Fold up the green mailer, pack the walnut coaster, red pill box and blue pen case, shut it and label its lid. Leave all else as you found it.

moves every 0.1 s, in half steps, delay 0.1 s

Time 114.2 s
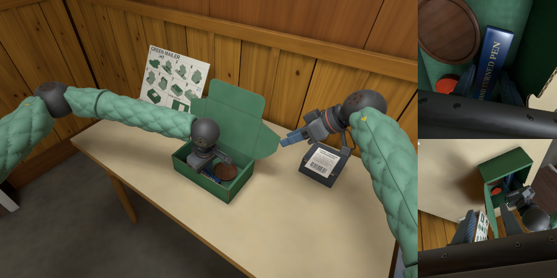C543 R552625379437573528440478423044e564595238 L489672385493599507430500429043e370605409

L499454498
L497416500e508468494
L497394500e507456492
L496392501497500500500e502460493
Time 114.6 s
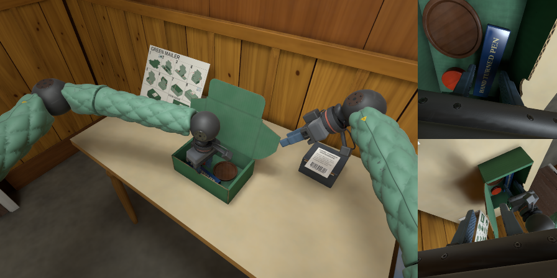C543 R552625379437573528440478423044e564595238 L489661384493599507430500428043e369598408

L489388506491498494500e486470498
L480382513483496488500e465478504
L469388526475494484500e447494510
L463388540472492479500e437504512
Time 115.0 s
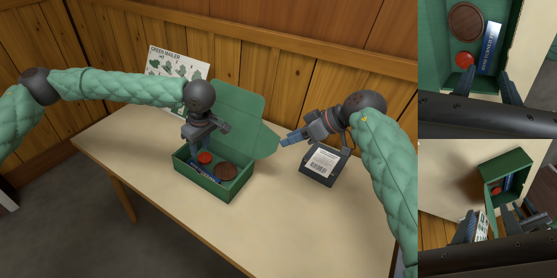C543 R552625379437573528440478423044e564595238 L487640386497600501431499428043e364592409

L459402556469492478500e437516512
L456410568468492477500e437526512
L456420581468490477500e441534512
L459434588468492477500e454534509
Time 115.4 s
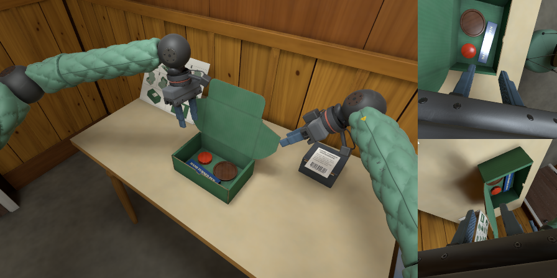C543 R552625379437573529440478423044e564595238 L477616399516596476435492424043e344594412

L466458588470494480500e470536507
L474480589474494482500
L486504591478492484500
L494526589478492484500
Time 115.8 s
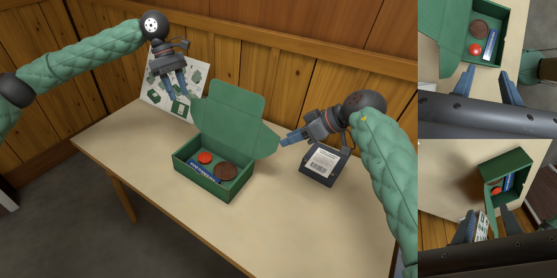C543 R552625379437573529440478423044e564595238 L472608417530586459437486423043e337599413

L506550588478494484500e521560504
L511566584479494486500e534558505
L514558555484496489500e531550502
L515544526491498492500
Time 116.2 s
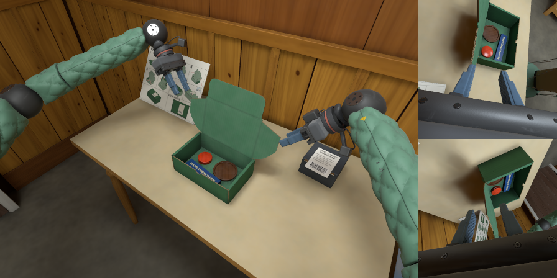C543 R552625379437573528440478423044e564595238 L472620438542574447439479423043e339613414

L509522506498498497500
hold
hold
L497498500500500500500
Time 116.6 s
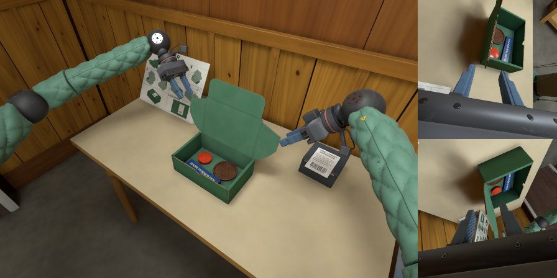C543 R552625379437573528440478423044e564595238 L474625440544571445440478423043e339615414

hold
Re498526521
Re501544524
Re501552524
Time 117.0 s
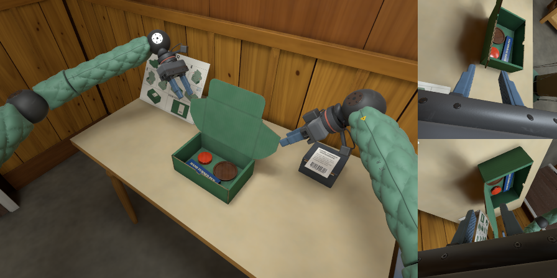C543 R552625379438573528440478423044e564598238 L474625440544571445440478423043e340615414

Re500550523
Re498538524
hold
hold
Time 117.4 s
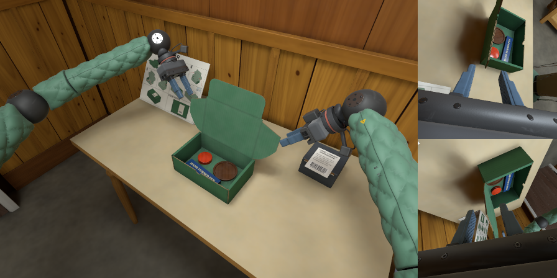C543 R552625379437573529440478423044e565605239 L474625440544571445440478423043e340615414

hold
R479518506 L511518482
R461540514 L525540464500498500500
R454552522 L532550459e519526498
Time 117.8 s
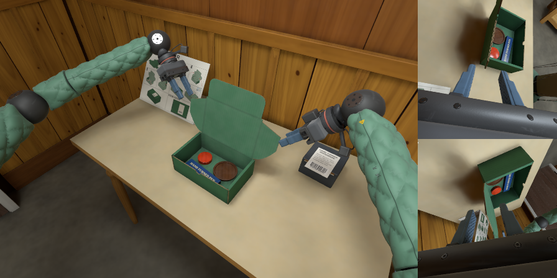C543 R550626379437573529440478423044e565605239 L475626439544571445440478423043e340616414

R457546520500502500460 L527544462500498500460
R472526509500502500460 L515524474500498500460
R490506500500500500460 L504506489500498500463
R498494497500500500461
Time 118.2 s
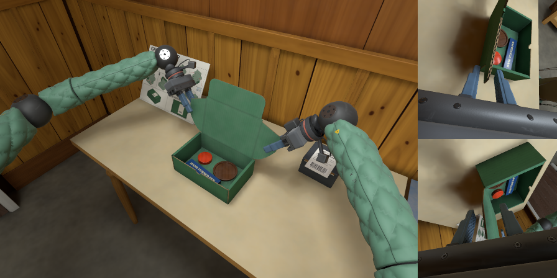C543 R542636383438573529439478424028e565609241 L481636431545571446441478422005e340620414

R499496498
hold
R499498498500504500500 L498498497500498500500
R494498492496522495500 L493498490502478503500
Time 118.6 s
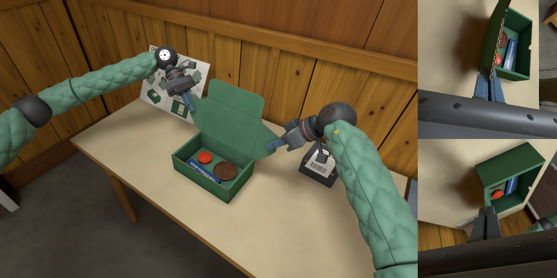C543 R542636383438573529439478424003e565609241 L481636431545571446441478422002e340620414

R488498487494544492500 L488498481506456508500
R481498484493554490500 L486498475509446508500e444478499
R482498486492556489500 L491498474508444511500
R480498490492558489500 L495498476507444512500
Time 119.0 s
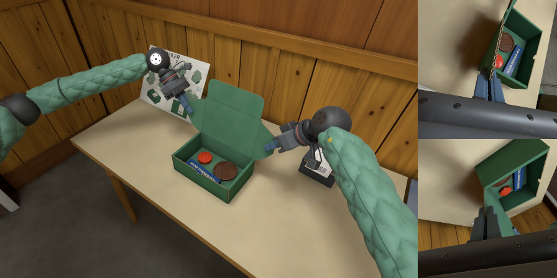C543 R540635381450576541421479443003e567605232 L479635428554575462464479409002e330617414

R480500493490556490500 L496498475508444511500
R481500494492556489500e490440497 L500498473508444511500
R479500496493556488500e488438507 L501498472510446510500
R475502494498554484500 L502502469514448505500
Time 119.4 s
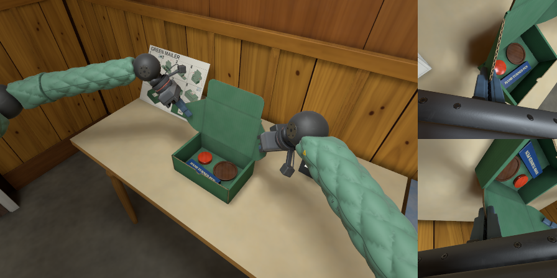C543 R536635379476581553403483482003e566594225 L478634423559580491507484402003e322608413

R472504493504554482500 L502504466517448500500
R472506493507554482500 L502506466518448497500e526470498
R472508496508554484500 L505508466516448495500e537474500
R473508498508552487500 L506508468515448494500e551482502
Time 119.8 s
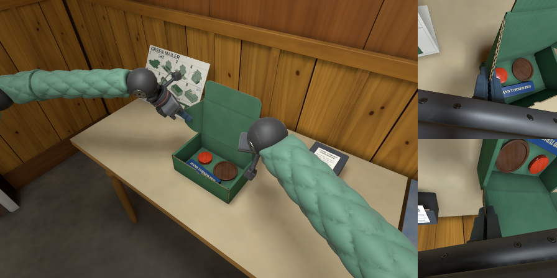C543 R531635378510580559403495523003e563582225 L478634417556579525546495411003e322599412

R472508499509554488500 L509510468514448492500e567490502
R473510500510552490500 L511510472513450490500e572496503
R476510501514548489500 L510512473513454488500e574502502
R478518491524530482500 L499520476522470479500e541520504
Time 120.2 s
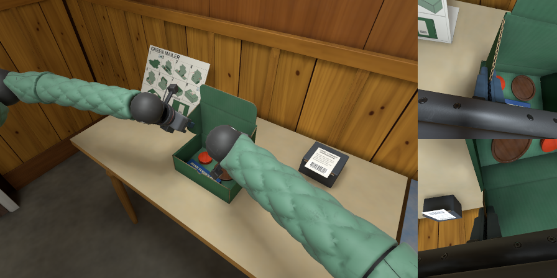C543 R524636377545570555422500563003e558574239 L480636410544569558580500440003e337594412

R480524480534510472500 L486528475534492472500e505542506
R482530476539496466500 L480534477543506470500e486558508
R486528478536490465500 L481534482541510472500e485560506
R489516486522492479500 L487522490525506484500e491538504
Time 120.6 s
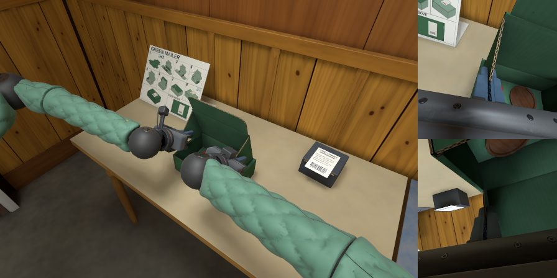C543 R521642374560543568426497567003e560582240 L478642405553540575582498444003e334603413

R495500494507498492527 L496508495508502494500
hold
L499498498
hold
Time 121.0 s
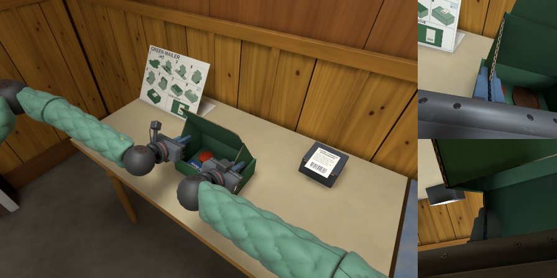C543 R520643373561534572424498565010e560583240 L477644404556532577581497442002e333605413

R499498498
hold
R496496495
R486486481497498500500
R475476464494494499500
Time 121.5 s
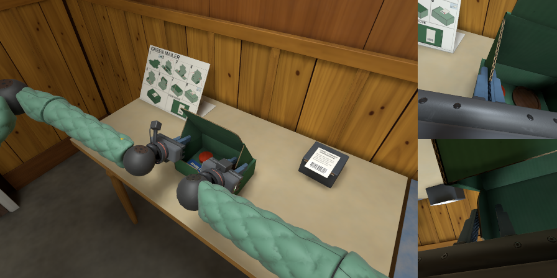C543 R520643372561534572424497565030e560583240 L477644404556532577581498442002e333605413

R468470454494494499500e501482474
R471468452493492500540e502476463
R498458444475474496500e506466408 L499498498500500500500
R530448433457458492500e505454354
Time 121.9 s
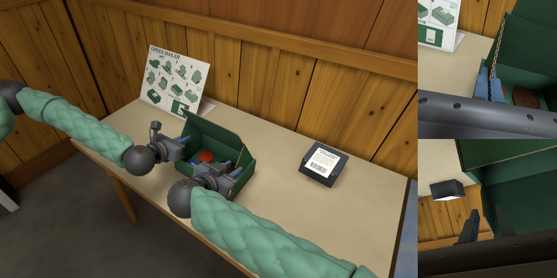C543 R514637362556539573420502560035e561576226 L477644404556532577581498442002e333605413

R540446433454454492500e496456355 L500498497
R534450449458456494500e487460390
R529452478461460494500
R524452502462462493500
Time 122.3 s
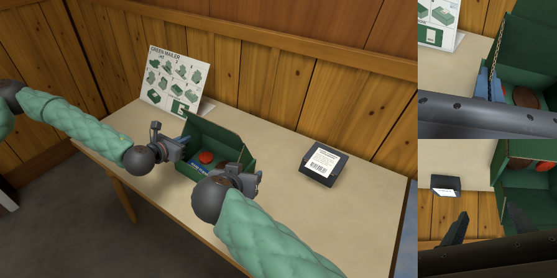C543 R521627351536558573407520530070e560569203 L477644404556532577581498442002e333605413

R524448525460460493500
R524442539460458493500
R521442552457456492500
R517444560454454492500
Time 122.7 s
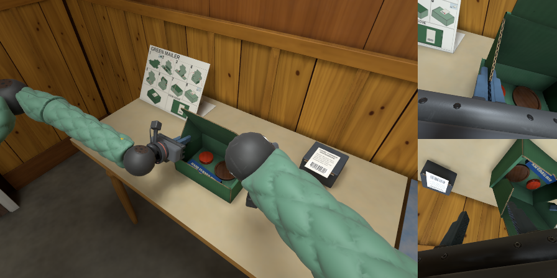C543 R528615356518578559405529490070e554556206 L477644404556532577581498442002e333605413

R502454566454452492500
R488464571456452491500
R476476578456452491500e459478658
R465484586453450490500e445484676
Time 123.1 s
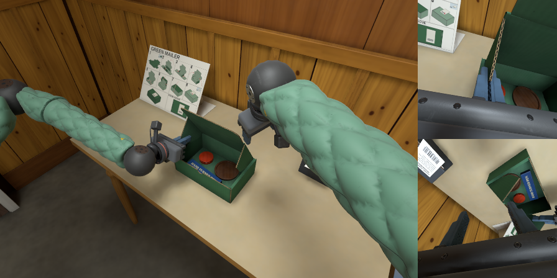C543 R529607369507593537415525453070e550551225 L477644404556532577581498442002e333605413

R454490582458456491500e440494667
R449496568468468494500e444504639
R438498557482482496500e450504610
R424502552e454504589
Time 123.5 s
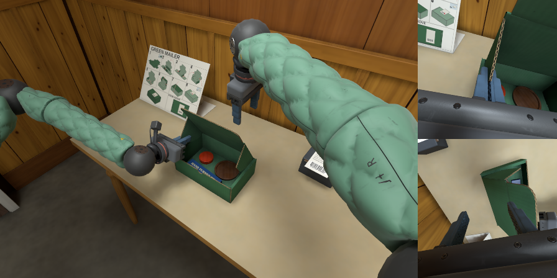C543 R520605387505599509436510424070e538548255 L477644404556532577581498442002e333605413

R441504534e470506560
hold
hold
R504498495
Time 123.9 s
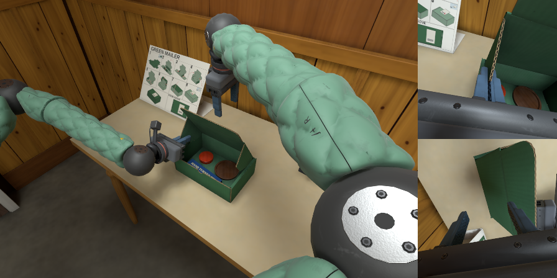C543 R509606395506600507438509422070e532546266 L477644404556532577581498442002e333604413

hold
hold
R487512480500496500500
R476528461
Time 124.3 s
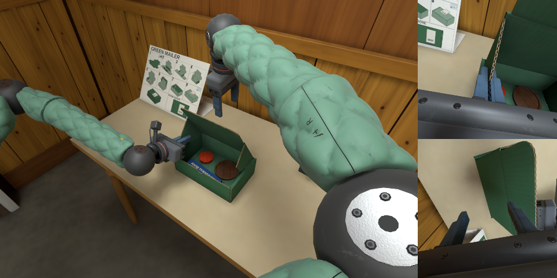C543 R509606394506600507438509422070e533547265 L477644404556532577581498442002e333604413

R476538458494498505500
R479542466487498510500
R482554473484500512500
R486562478484500512500e510540527
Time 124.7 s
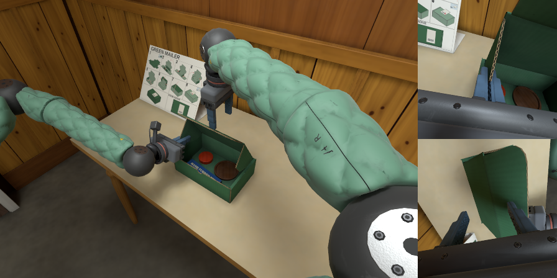C543 R503614387501600501440501420070e536551264 L476644404556531577581498442002e333605413

R492564486484500512500e508544534
R498562494482500513500e506550541
R506556501474498519500e500564560
R508544507468498524500e492570573 L500494497498500501526
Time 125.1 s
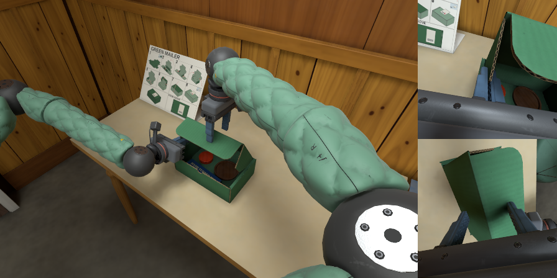C543 R502626385492599489440487421070e537556268 L477645404556531577581498441002e333605413

R506526505478500517500
hold
R500500497
hold
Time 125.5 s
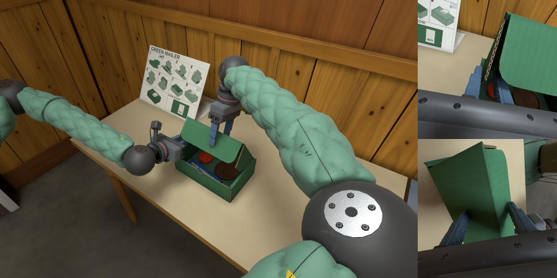C543 R503632386480594473443467425070e536564276 L477644404556532576581498441028e333604413

hold
L500498497
L490490483500500503500
R502500499 L478478467500502503500
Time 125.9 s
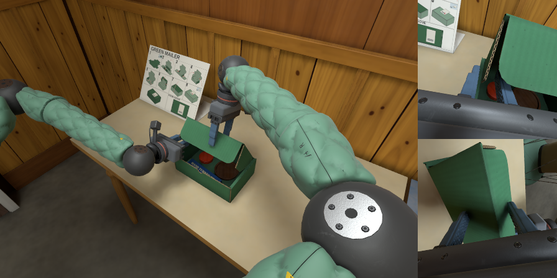C543 R503632386480594473443467425070e536564276 L477644404556532576581498442028e333605413

L470470460501504504500e488486497
L467472462499506508540e478478497
L461484484492516533540e456458491
L450496507487526560536e438440484
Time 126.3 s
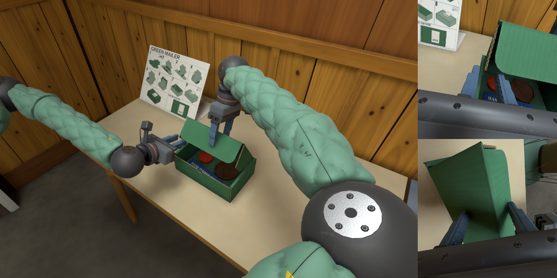C543 R503632386481594473443467425070e536564276 L470639396557537574578503438045e326598412

L447500520483530570500e443434480
L453504518483532570500
L469504518481544562500
L483508518480556553500
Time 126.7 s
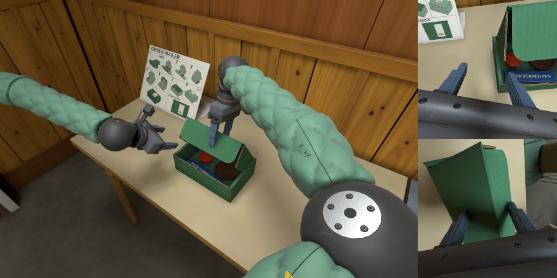C543 R503632386481594474443467425070e536564276 L459640400545570555553529420070e315585408

L493510520478562547500
L499510518476564545500
L503510518475566544500
L506510515476566541500e556508511
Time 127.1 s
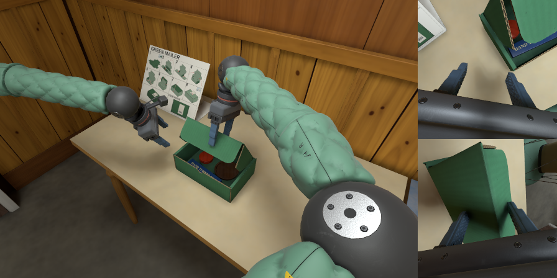C543 R503632386480594473443467425070e537564276 L458642406535591523503523403070e315584408

L518512507478560524500e550520513
L530514497478550501500e536542515
L550520487474554482500e534570519
L566526481468558471500e543586520
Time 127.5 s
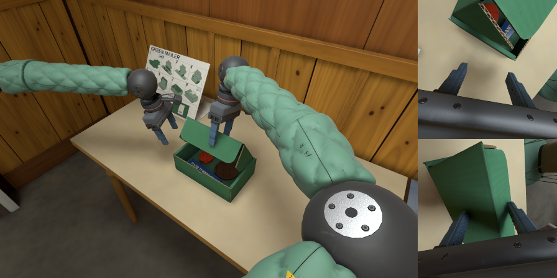C543 R503632386480594474443467425070e537564276 L463646407527596493459505409070e322592410

L550528483476540478500
L524528489
L507524490
L501522492
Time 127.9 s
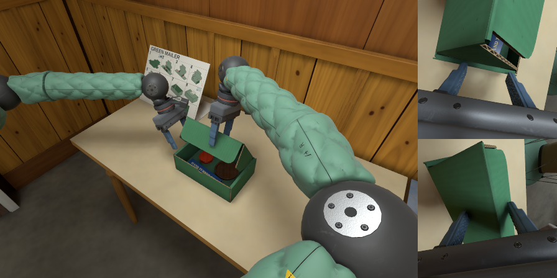C543 R503632386481594473443467425070e536564276 L472652405535590473439500421070e326601412

L501514494
L500510497
hold
hold
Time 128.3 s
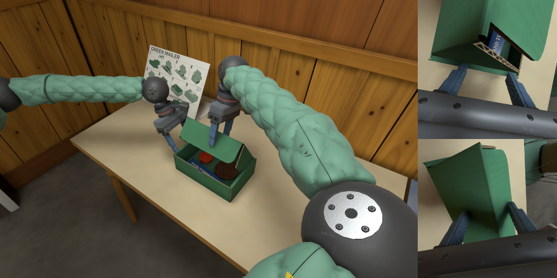C543 R503632386481595474443467425070e536564276 L472654404536589473439500420070e326602412

R496522491518500487500
R488542484535502474500
R487548480543500468500e515474454
R490550483542500469500e508474464
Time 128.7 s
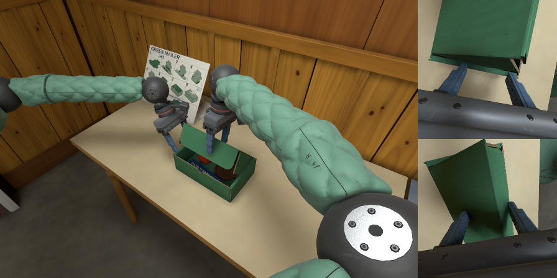C543 R501637384492599490439487421070e539562270 L472654404536589473439500420070e326602412

R491550484542500469500
R491544484537500472530
R487528480
R485512476502500499500
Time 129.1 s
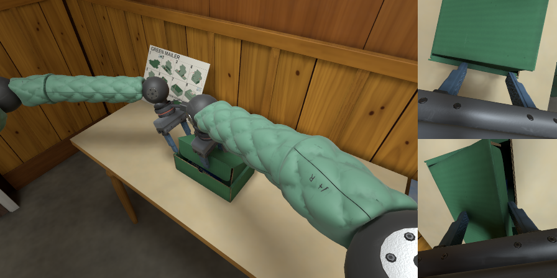C543 R499647381514597518441523423081e540554261 L472654404536589472439500420070e326602412

R486500478494500505500
R486500478490500507500
R484508479482500513500
R488516484476500518500e503534530
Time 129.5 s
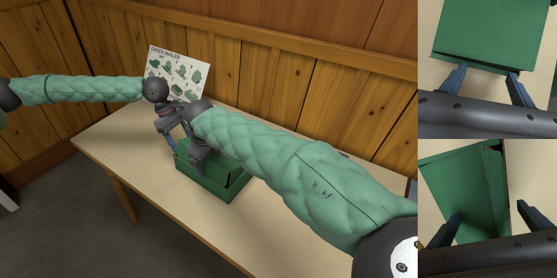C543 R496648377510599513440517422102e541554259 L472654404535589472439499421070e326602413

R493526490478498517500
R495530494484498512500
R498522497
R498512497
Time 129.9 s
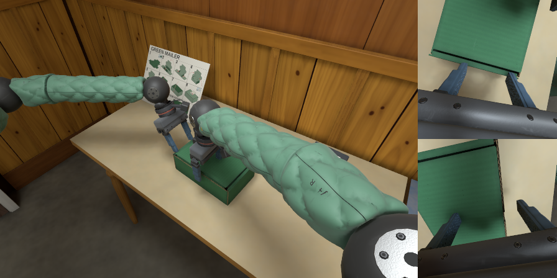C543 R495653375501600501439501421100e542560263 L472654404535589471439498421070e326602412

hold
hold
R500486497 L499494498
R505472496498500501460 L494478505507500502497
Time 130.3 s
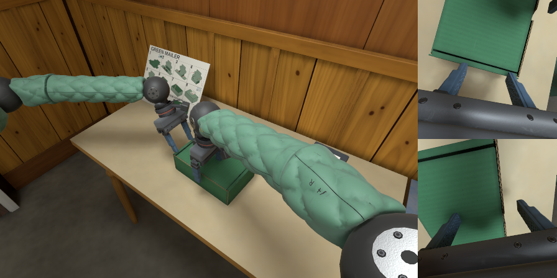C543 R495653375501600500439501421101e542560263 L472654404535589472439498420070e326602412

R533456488498500501460 L478450521519504518500e521452494
R565448476501500502460 L462424539532508536500e539418488
R593444468501498502468 L458418557539508546500e555406484
R608446464500498503500 L459428566539508546500
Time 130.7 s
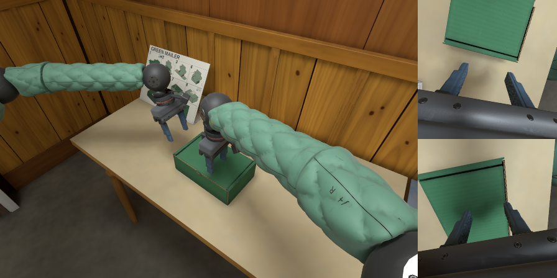C543 R507643371500600500440500420044e546558253 L465641412514598488436500423067e331587410

R614450465e528512447 L473456548526506531500
R614456465503498500500e525512446 L489486518
R614460465516496498500e532520426 L495498504502500503500
R618466464531494494500e541536402 L497496500
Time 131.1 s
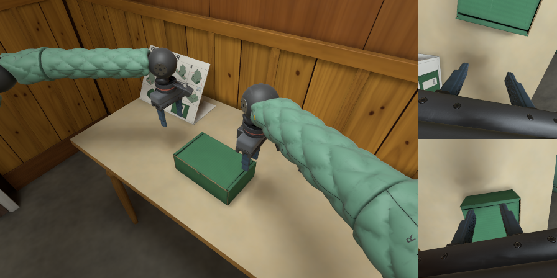C543 R529635365499600502441501419044e550559242 L462637419501600499434500425067e335581408

R621482462547492492500e547554380
R622498466560492490500e549574368
R620518477566492488500e544592372
R618534491569492486500e536604388
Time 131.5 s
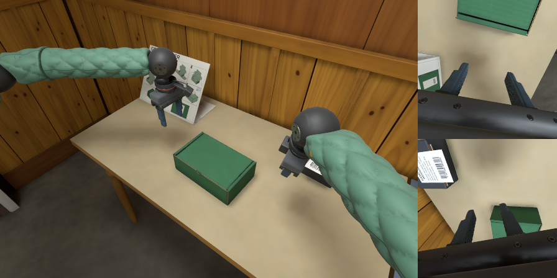C543 R558633358504589545447540425044e562574207 L462636418500600499434500425067e335580408

R612548509568492487500e527602422
R602554523562492489500
R574550532547494490500
R547544533532496493500
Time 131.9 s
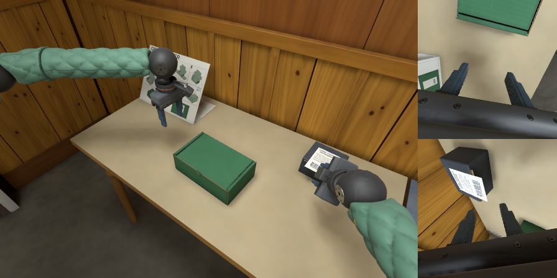C543 R580645362507562578456572447044e567593193 L462636419500600499434500425067e335581408

R518524521518498497500
hold
hold
hold
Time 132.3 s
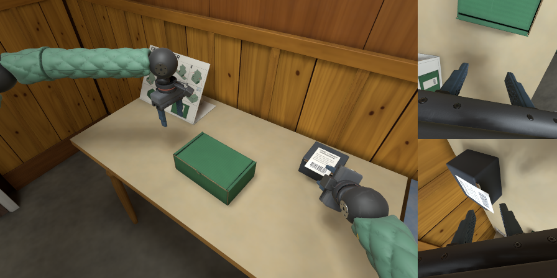C543 R583648364507555583457577452044e567597193 L462636418500600499434500425067e335580408

hold
hold
R497496502
R495496504 L496498501
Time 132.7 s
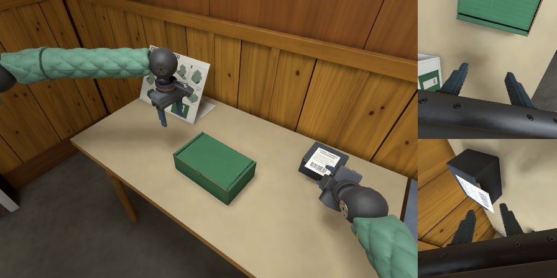C543 R583648364507555583457577452044e567596194 L462636419500600499434500425067e335580408

hold
R496496501 L496498501
hold
hold
R497504512
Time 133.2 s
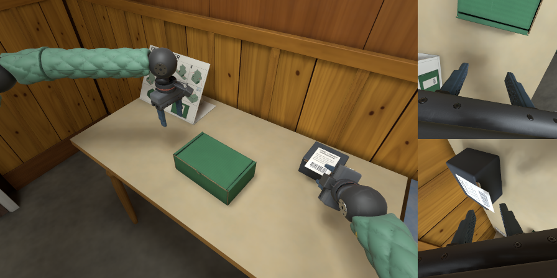C543 R583648365507555583457577452044e567596194 L462636419500600499434500425067e335581408

R498512527500498500500
R497514532
R497516530
R499516528
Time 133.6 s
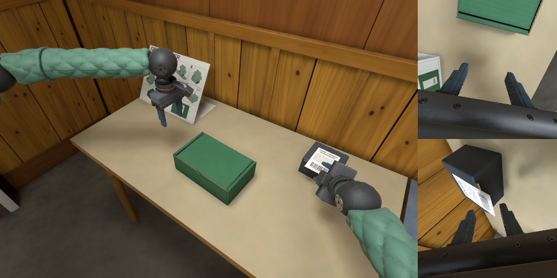C543 R583651370506555583457577452044e568597199 L462636419500600499434500425067e335581408

R499512526500500500487
R499496518e500500537
R499482508e499496526
hold
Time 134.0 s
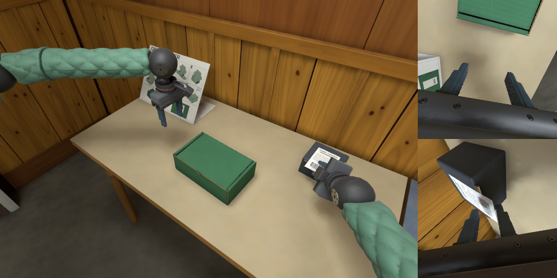C543 R584653375506556583457577452031e568597205 L462636419500600499434500425067e335581408

R496490498
hold
R497496500500500500469
hold
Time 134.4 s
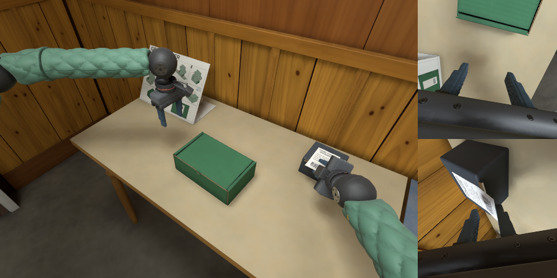C543 R584652375506556583457577452021e568596205 L462636419500600499434500425067e335581408

hold
hold
R497492500
R501474504
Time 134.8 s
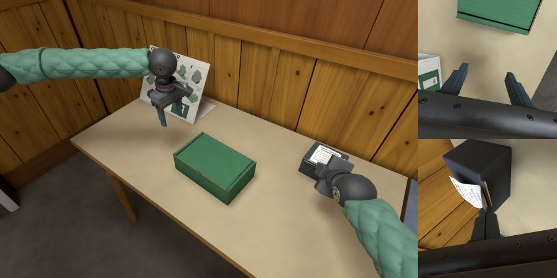C543 R584651375506555583458577452000e568596205 L462636419500600499434500425067e335581408

R503454508
R504448509
R503446508
R502446506e498490521
